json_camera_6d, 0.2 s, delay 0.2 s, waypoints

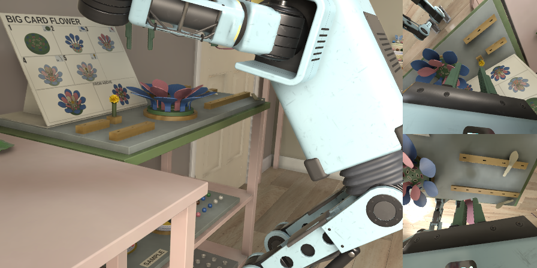R 44 -303 1435, -5 97 25, 14 -24 96, 15. L -153 -221 1075, -5 97 25, -98 0 -21, 40. Base. Camera 1085, 5 -97 -25
{"right": {"position": [0.044, -0.303, 1.435], "rotation": [-0.988, -0.085, 0.126, 0.143, -0.241, 0.960], "gripper": 0.015}, "left": {"position": [-0.153, -0.221, 1.075], "rotation": [0.208, 0.254, -0.945, -0.977, 0.001, -0.215], "gripper": 0.040}, "base": [0.000, 0.000, 0.000]}

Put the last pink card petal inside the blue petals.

{"right": {"position": [0.037, -0.299, 1.429], "rotation": [-0.971, -0.154, 0.181, 0.202, -0.130, 0.971], "gripper": 0.012}, "left": {"position": [-0.144, -0.222, 1.086], "rotation": [0.295, 0.335, -0.895, -0.955, 0.076, -0.286], "gripper": 0.066}, "base": [0.000, 0.000, 0.000]}
